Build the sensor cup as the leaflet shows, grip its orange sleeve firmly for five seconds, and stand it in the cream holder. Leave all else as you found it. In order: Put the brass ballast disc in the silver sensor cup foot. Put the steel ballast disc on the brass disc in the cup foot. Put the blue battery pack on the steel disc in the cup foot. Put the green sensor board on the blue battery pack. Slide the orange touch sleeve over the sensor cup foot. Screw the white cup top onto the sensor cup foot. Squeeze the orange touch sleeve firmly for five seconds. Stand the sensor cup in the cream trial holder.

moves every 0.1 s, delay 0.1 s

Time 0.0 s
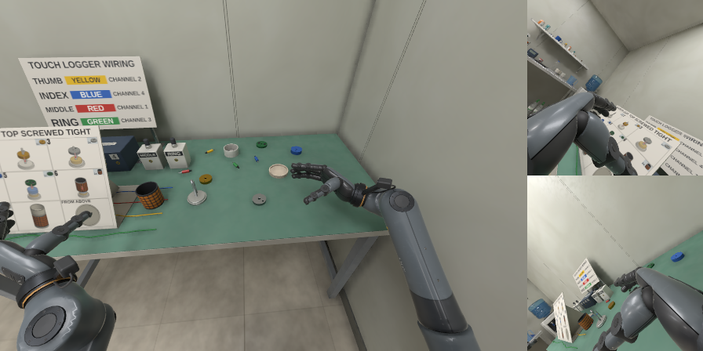C540 R527590347402510484483490598096t517487622i529606624m506607625r482607621e587621246 L392578309475504597590538521096t517513622i529394624m506393625r482393621e434617187

hold
R500499500 L500499500
R500495500e500496500 L500495500e500496500
R500491500e500490500 L500491500e500490500
R500487500e500486500 L500487500e500486499
R500483500e500483500 L500484500e500482499
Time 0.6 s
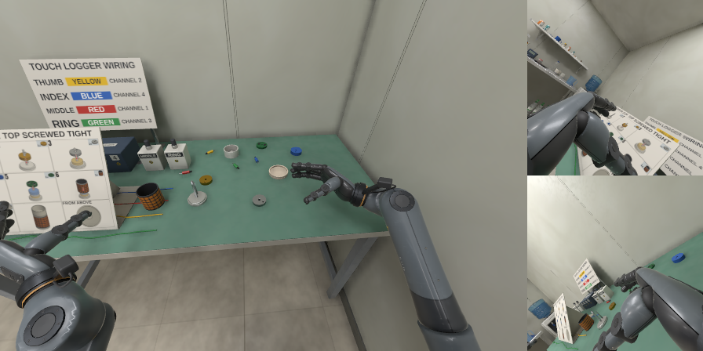C540 R527590347402510484483490598096t517487622i529606624m506607625r482607621e587620246 L392578309475504597590538521096t517513622i529394624m506393625r482393621e434616187

R500479500e500480500 L500479500e500480500
R500476500e501479501 L500476500e500480501
R500474500e501479502 L500474500e500481502
R500477500e500479501 L500477500e500480501
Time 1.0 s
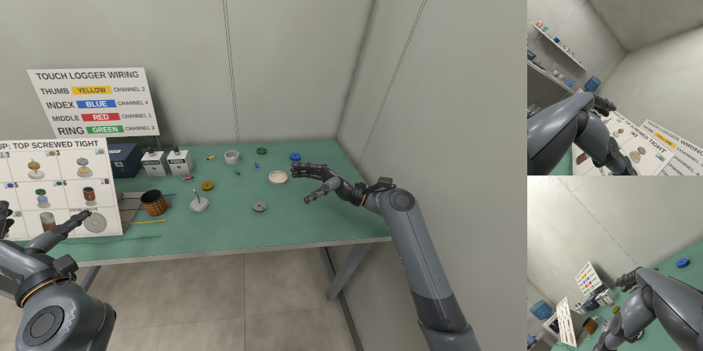C540 R527588347402510484483490598096t517487622i529606624m506607625r482607621e587621247 L392577309476504597590538521096t517513622i529394624m506393625r482393621e434618188

R500479500e500479500 L500478500e500479500
R500479499e500479499 L500479500e500479500
R500479499e500479500 L500479500e500479500
R500479500e500479500 L500479500e500479500
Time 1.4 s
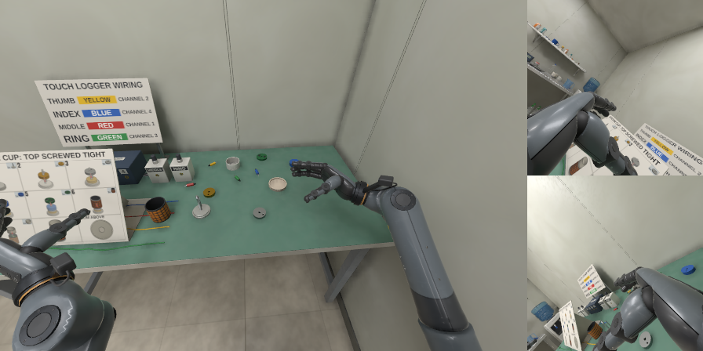C540 R527588346402510484483490598096t517487622i529606624m506607625r482607621e587621247 L392576309475504597590538521096t517513622i529394624m506393625r482393621e434618188

R500479500e500479500 L500479500e500479500
R500480500e500479500 L500480500e501479499
R500479500e500479500 L500479499e501479499
R500480500e500480500 L500480499e500479499
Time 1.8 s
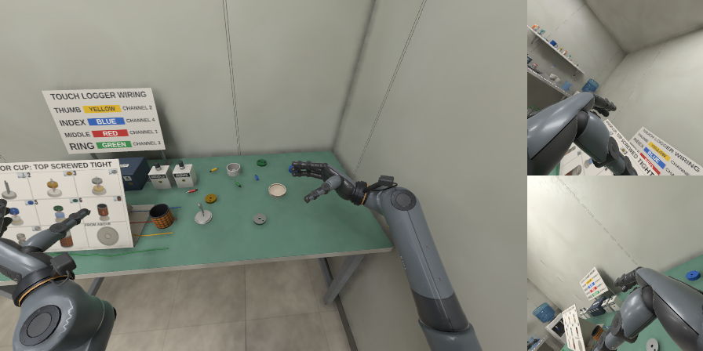C540 R527588347402510484483490598096t517487622i529606624m506607625r482607621e587620247 L392576309475504597590538521096t517513622i529394624m506393625r482393621e434617188

R500479500e500480500 L500480500e500480500
R499480500e500480500 L500480500e500480500
R499479500e500480500 L500479500e500480500
R500480500e500480500 L500480500e500480500
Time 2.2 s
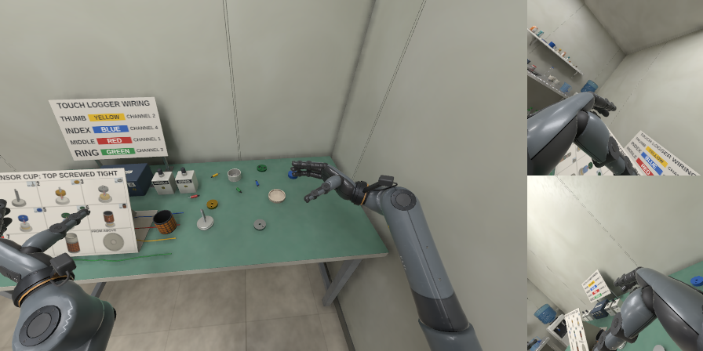C540 R526588347402510484483490598096t517487622i529606624m506607625r482607621e587620247 L392576309475504597590538521096t517513622i529394624m506393625r482393621e434617188

R501480500e500480500 L500480500e500480500
R500480500e500480500 L500480500e500480500
R500480500e500480500 L500480500e500480500
R500480500e500480500 L500480500e500480500
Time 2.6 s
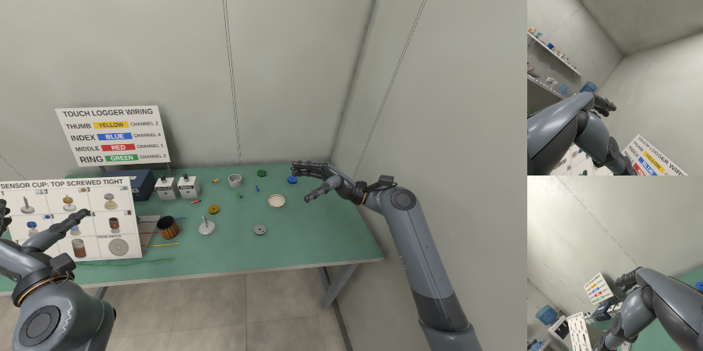C540 R526588347402510484483490598096t517487622i529606624m506607625r482607621e587620247 L392576309475504597590538521096t517513622i529394624m506393625r482393621e434617188

R500482500e499480499 L500481500e500480500
R500480500e500480500 L500480500e500480500
R500480500e500480500 L500480500e500480500
R500479500e500480500 L500480500e500480500
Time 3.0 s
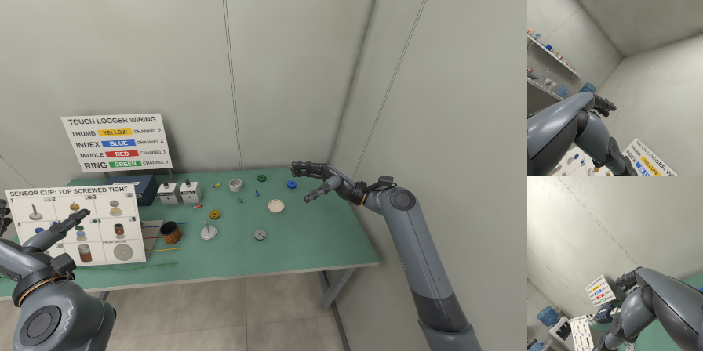C540 R527588347402510484483490598096t517487622i529606624m506607625r482607621e587620247 L392576309475504597590538521096t517513622i529394624m506393625r482393621e434617188

R500480500e500480500 L500480500e500480500
R500482500e499480499 L500482500e500479499
R500486500e498480498 L500485500e500478497
R500490499e499486498 L500490500e500483497
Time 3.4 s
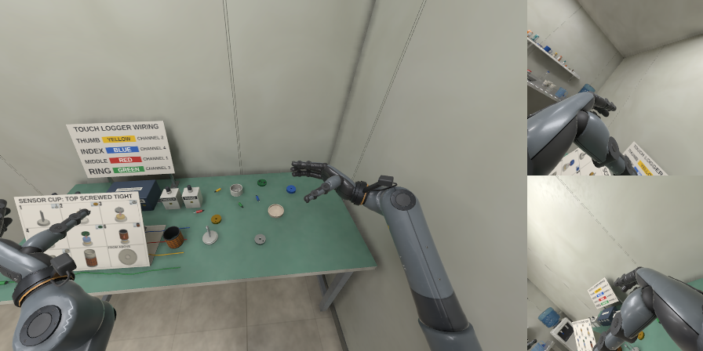C540 R527589347402510484483490598096t517487622i529606624m506607625r482607621e587620246 L392577309475504597590538521096t517513622i529394624m506393625r482393621e434616187

R500494499e500493499 L500495500e500492499
R500498500
L500499500
hold
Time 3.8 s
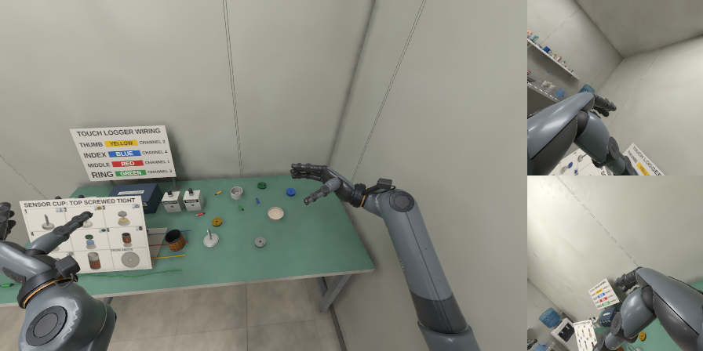C540 R527590347402510484483490598096t517487622i529606624m506607625r482607621e587621246 L392578309475504597590538521096t517513622i529394624m506393625r482393621e434617187

hold
hold
B503500502
B511500508
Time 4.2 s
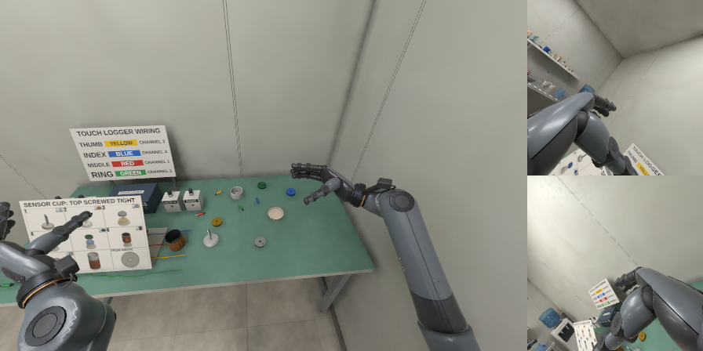C540 R527590347402510484483490598096t517487622i529606624m506607625r482607621e587621247 L392578309475504597590538521096t517513622i529394624m506393625r482393621e434617187

B524500518
B537501529
R497503507 L498503506 B548502537
B556502541
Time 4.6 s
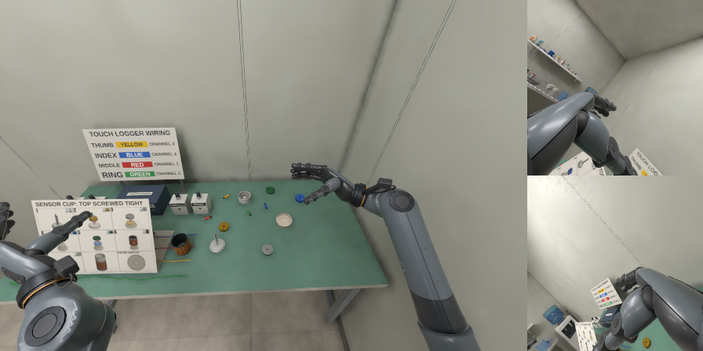C540 R526590347402510484483490598096t517487622i529606624m506607625r482607621e586621247 L392578309475504597590538521096t517513622i529394624m506393625r482393621e434617187

B560502542
B561502543
L499499499 B558502542
B552502538
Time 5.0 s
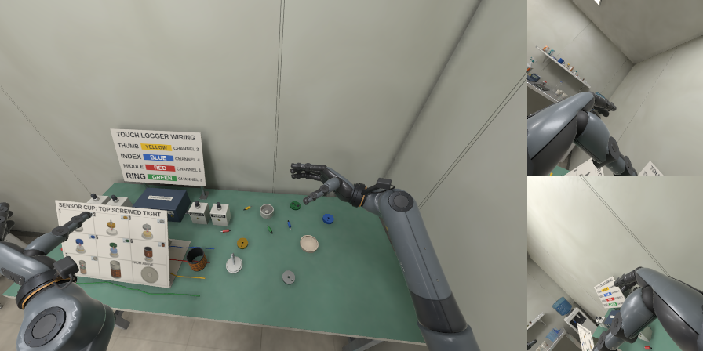C540 R526590347402510484483490598096t517487622i529606624m506607625r482607621e587621246 L392578309475504597590538521096t517513622i529394624m506393625r482393621e434617186

B544502532
B532501523
B520501512
R502497495 L502498495
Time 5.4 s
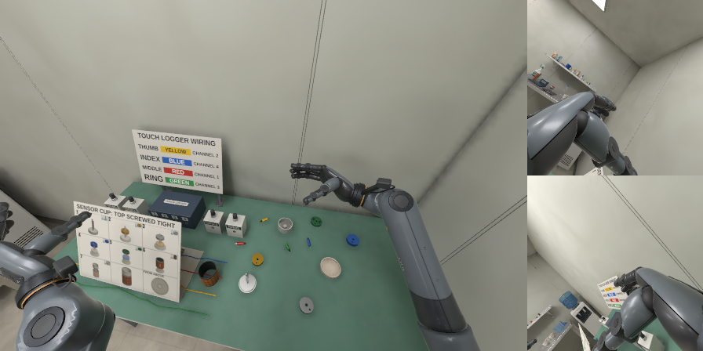C541 R526590346402510484483490598096t517487622i529606623m506607625r482607621e587621245 L392579309475504597590538521096t517513622i529394624m506393625r482393621e435617185

hold
R502498496
hold
hold
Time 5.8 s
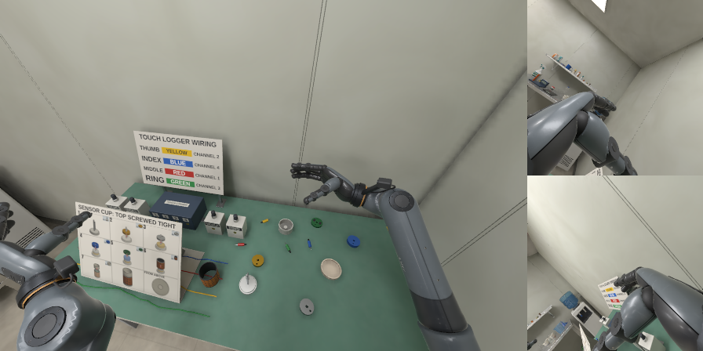C540 R527590347402510484483490598096t517487622i529606623m506607625r482607621e587621247 L392578309475504597590538521096t517513622i529394623m506393625r482393621e434617187

hold
hold
Rr501487501
Rr503461495
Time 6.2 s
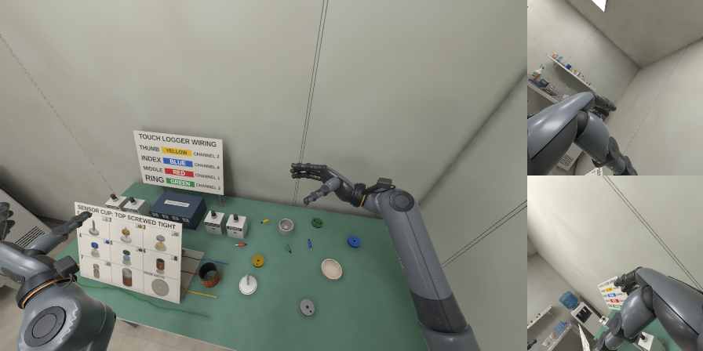C540 R527590347402510484483490598096t517487622i529606623m506607625r483599622e587621246 L392578309475504597590538521096t517513622i529394623m506393625r482393621e434617187

Rr505439469
Rr504448452
Rr501474453
Rr500494473
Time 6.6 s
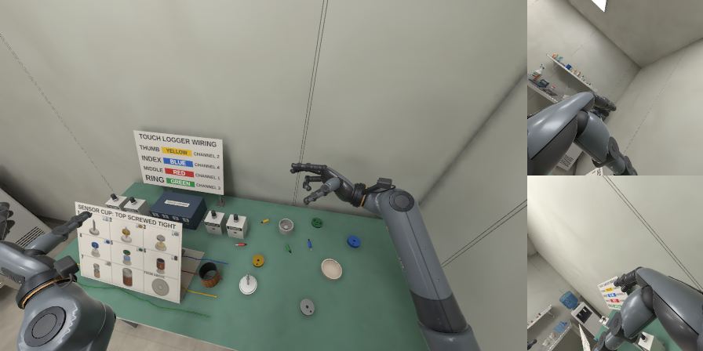C540 R527590347402510484483490598096t517487622i529606623m506607625r487540577e587621246 L392578309475504597590538521096t517513622i529394623m506393625r482393621e434617186

Rr500500491
Rt500501500i500499500m500499500r500500497
R495506501501501495500t500506502i499494501m500493500
R487516502503501487500t500512502i499489501m500488500 L500500501
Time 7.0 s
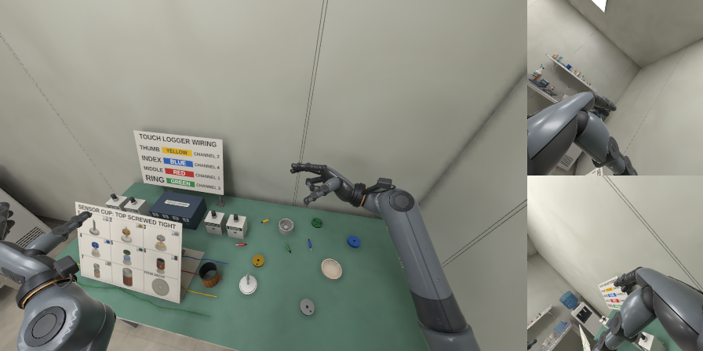C540 R526591347402513485483490598096t517488622i529604624m506605625r487540567e587621246 L392578309475504597590538521096t517513622i529394623m506393625r482393621e434617187

R479526503505501479500t500514502i499486501m500488500
R473535503506502474500t500511500i499488500m500488500
R471543503507503471500t500508499i500495500m500495500
R471548502508503470500t500501499i500497500m500495500
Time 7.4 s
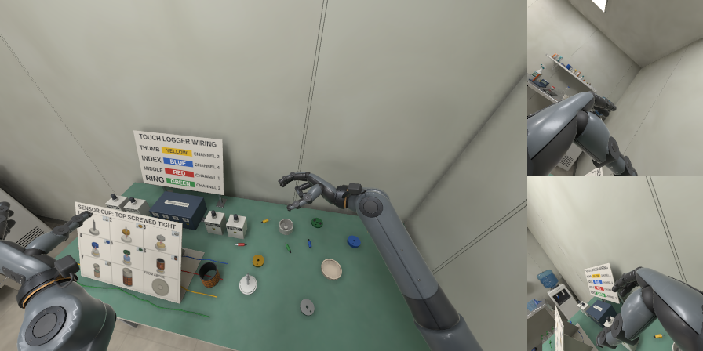C540 R515608348413549490482488598070t517504624i527589625m506591625r487540567e591619249 L392578309475504597590538521096t517513622i529394623m506393625r482393621e434617187

R474551500507502471500t500501500m500499500
R477554499507502472500t500506500i500495500m500495500r500500499
R480556498507502473500t500501500i500501500m500499500r500500499
R483556496506502474500t500506500i500498500m500497500
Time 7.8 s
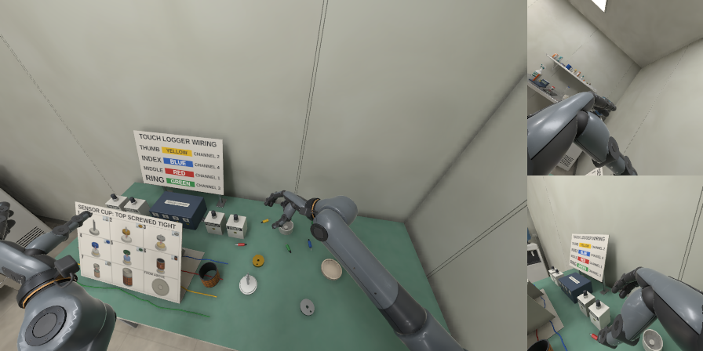C540 R506632349441581499479486597063t517508624i527586625m506587625r487540566e586621251 L392578309475504597590538521096t517513622i529394623m506393625r482393621e434617187

R484557494505502474500t500498500i500501500m500501500r500500501
R484557491503501474500r500500501
R484555488501500474500m500501500
R485553486499500474500t500499500
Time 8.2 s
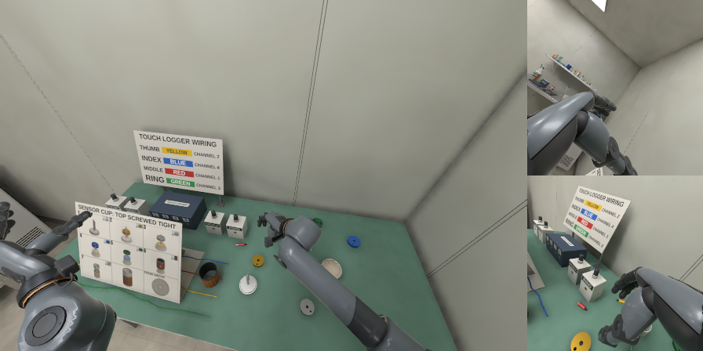C540 R500658345477597504475490596065t517506624i527587625m506588625r487540567e576625252 L392578309475504597590538521096t517513622i529394623m506393625r482393621e434617187

R488546488499500480500
R492536492499500487500
R497522496500500493500
R500508498500500498500
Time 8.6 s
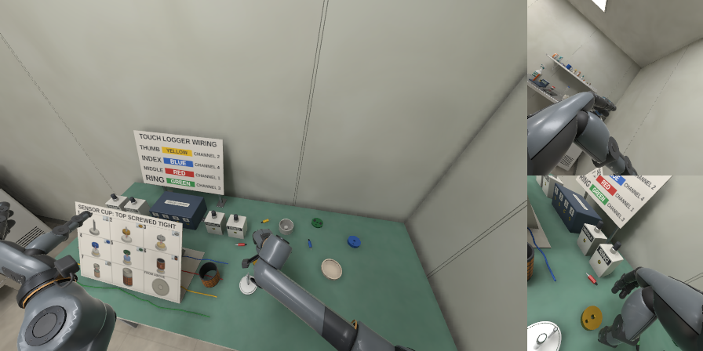C540 R497674341500600503474497597065t517506624i527587625m506588625r487540567e568627253 L392578309475504597590538521096t517513622i529394623m506393625r482393621e435617187

hold
R500500500
hold
hold
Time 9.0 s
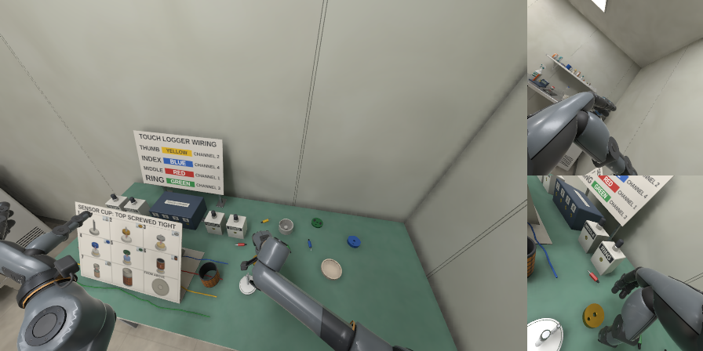C540 R497675341500600502474498597065t517506624i527587625m506588625r487540567e568627253 L392578309475504597590538521096t517513622i529394623m506393625r482393621e434617187

R497512501
R493529501
R492533501
R495527500 L500500500
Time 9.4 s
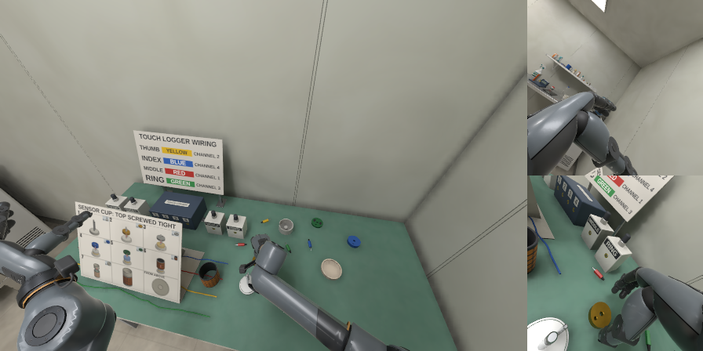C540 R495686342500600502474498597065t517506624i527587625m506588625r487540567e565627254 L392578309475504597590538521096t517513622i529394623m506393625r482393621e434617187

R499516500
R500506500
hold
hold
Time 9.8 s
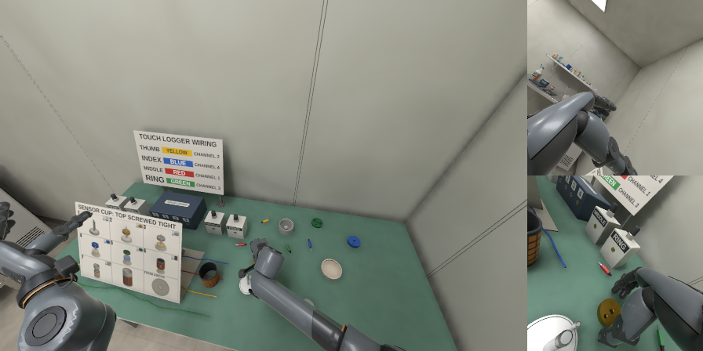C540 R494689342499600502474498597065t517506624i527587625m506588625r487540567e564627254 L392578309475504597590538521096t517513622i529394623m506393625r482393621e434617187

hold
R500501500
R500502500
R500503500
R500503500
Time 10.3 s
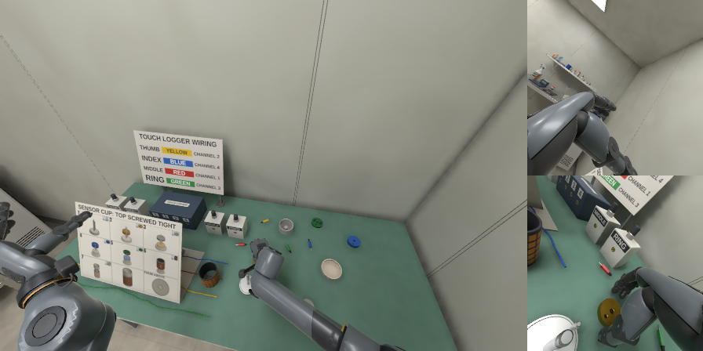C540 R495690342499600502474498597065t517506624i527587625m506588625r487540567e563627254 L392578309475504597590538521096t517513622i529394623m506393625r482393621e434617187

R500503500
R500503500
R501504499
R500500500 B500500500
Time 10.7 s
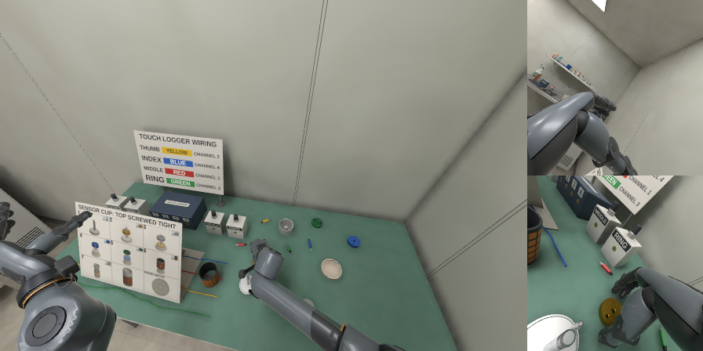C540 R494690342499600502474498597065t517506624i527587625m506588625r487540567e563627254 L392578309475504597590538521096t517513622i529394623m506393625r482393621e434617187

R501500500
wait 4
R500501500
R500502500t500503500i500498500m500497500
Rt500505500i500496500m500495500
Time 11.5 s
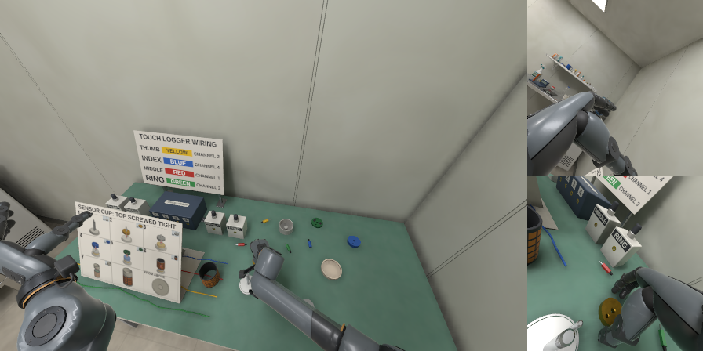C540 R494690342499600502474498597065t517506624i527587625m506587625r487540567e563627254 L392578309475504597590538521096t517513622i529394623m506393625r482393621e434617187

Ri500496500m500495500
Rt500505500i500495500m500495500
Rt500505500i500495500m500495500
Ri500495500m500495500
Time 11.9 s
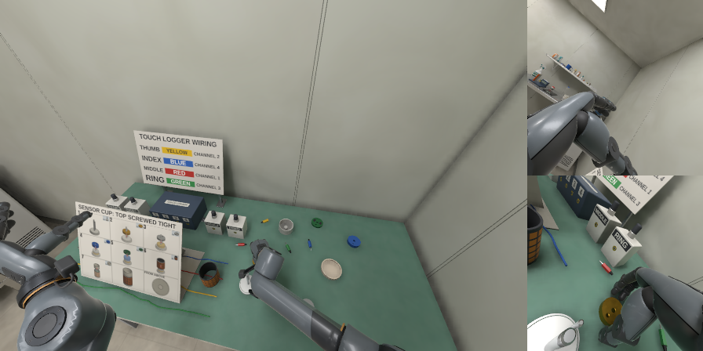C540 R494690342499600502474498597057t517507623i527581625m506581625r487540567e563627254 L392578309475504597590538521096t517513622i529394623m506393625r482393621e434617187

Rt500505500i500495500m500495500
Rt500506500i500495500m500495500
Ri500495500m500495500
Rt500506500i499495500m500495500
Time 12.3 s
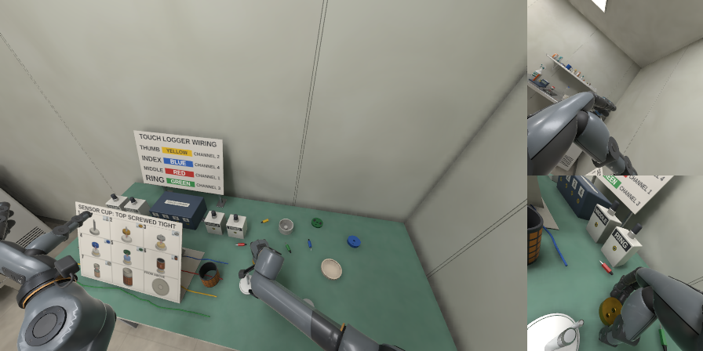C540 R494690342499600502474498597050t516508623i526574625m506574625r487540567e563627254 L392578309475504597590538521096t517513622i529394623m506393625r482393621e434617187

Rt500506500i499495500m500495500
Rt500507500i499494500m500501500
Ri499494500m500502500
Rt501507500i500499500
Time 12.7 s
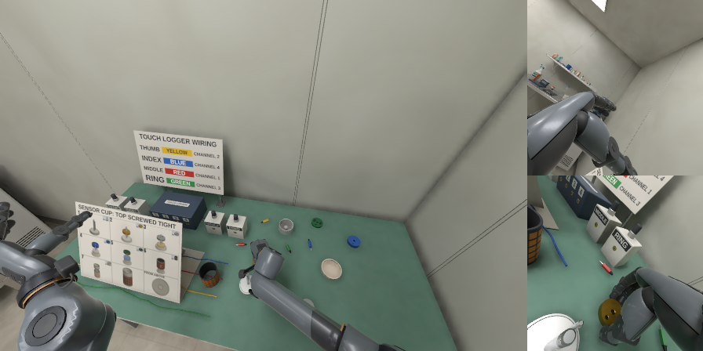C540 R494690342499600502474498597046t516510623i526570625m506574625r487540567e563627254 L392578309475504597590538521096t517513622i529394623m506393625r482393621e434617187

Rt501505500i500497499m500497499
Rt501513499i500494498m500493498r500500498
Rt502520498i499490498m500490498r500500497
Rt502523497i499489497m500492497
Rt502524497i499489497m500493498r500500497
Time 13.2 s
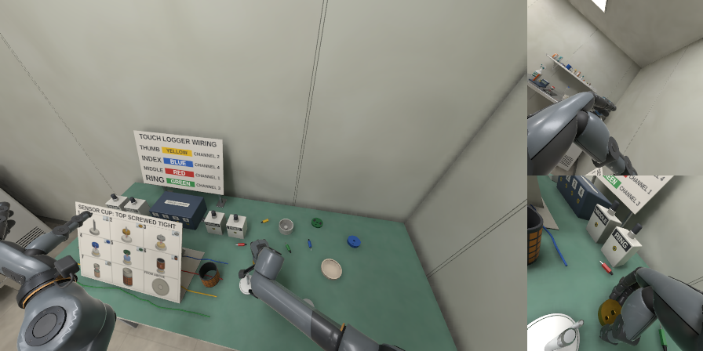C540 R494690342499600502474498597041t516511623i525568625m506569624r487540565e563627254 L392578309475504597590538521096t517513622i529394624m506393625r482393621e434617187

Ri499489497m500493498r500500497
Rr500500497
Rr500500497
hold
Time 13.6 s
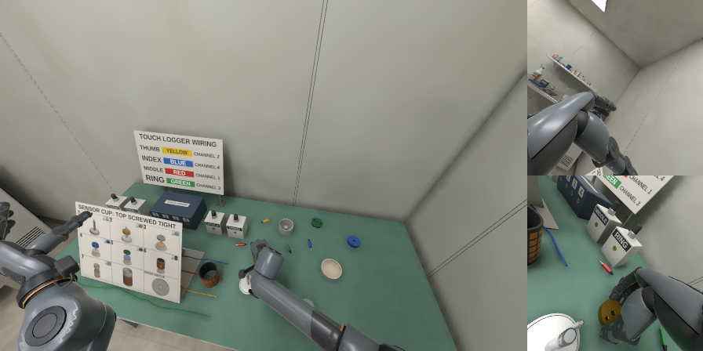C540 R494690342499600502474498597041t516511624i525568624m506569624r487540561e563627254 L392578309475504597590538521096t517513622i529394623m506393625r482393621e434617187

R501499501r500500497
R501486500501499500500
R501472500502496501500
R502468497503488502500m500492497r500501499
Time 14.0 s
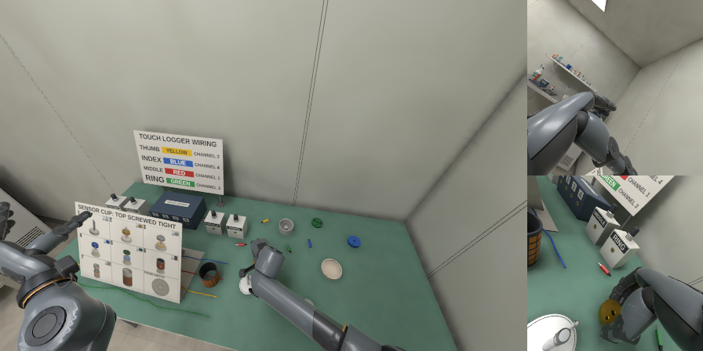C540 R495684341499600503472497596040t516512624i525568625m506569624r487540558e566627253 L392578309475504597590538521096t517513622i529394623m506393625r482393621e434617186

R504470494504480501500
R505469492505474501500
R506468493506470502500r500501499
R506468492507468501500e550472525
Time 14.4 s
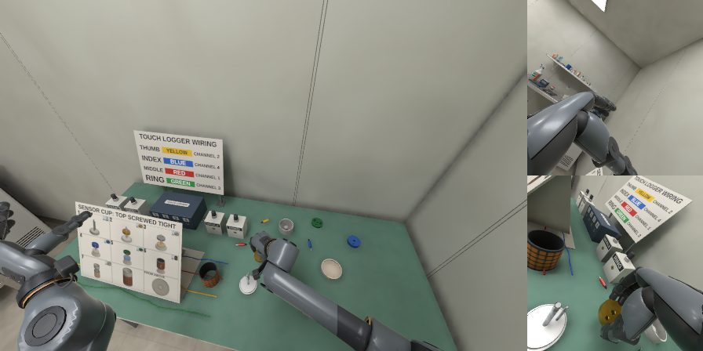C540 R497671339495599510439489578040t516512624i525568625m506569624r487542557e582622257 L392578309476504597590538521096t517513622i529394624m506393625r482393621e434617187

R505469492507468500500
R505471492507469500500
R504473492507469499500
R503475492507468498500
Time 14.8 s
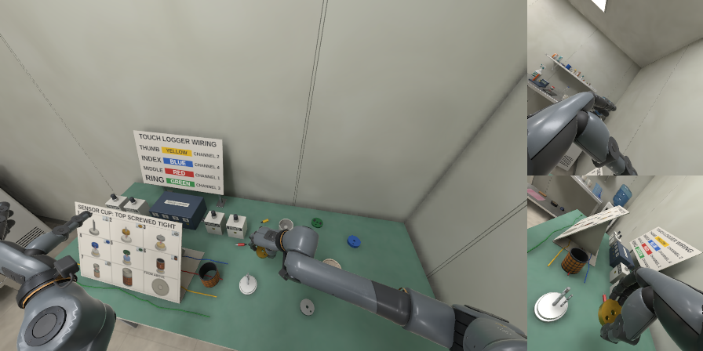C540 R499658335489598518410482539040t516512624i525568625m506569624r487542557e601605270 L392578309475504597590538521096t517513622i529394623m506393625r482393621e434617187

R502479493507468498500
R500483493507469497500
R499485493507469496500
R498489493507469496500
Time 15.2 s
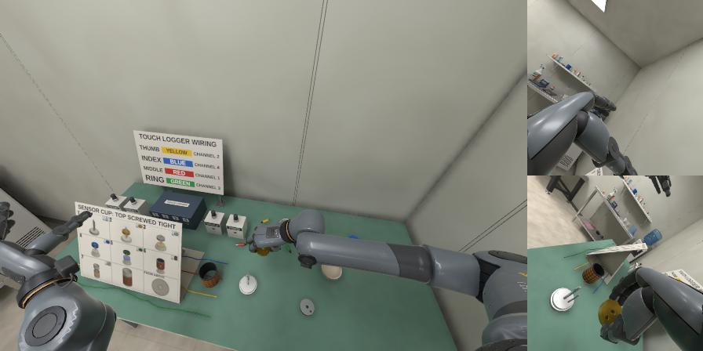C540 R499651332484596523401485491040t516512624i525568625m506569624r487542557e606584285 L392578309475504597590538521096t517513622i529394623m506393625r482393621e434617187

R496492492507469496500e492477523
R494496491508469495500e487489519
R492499491508469494500
R492502492507470493500
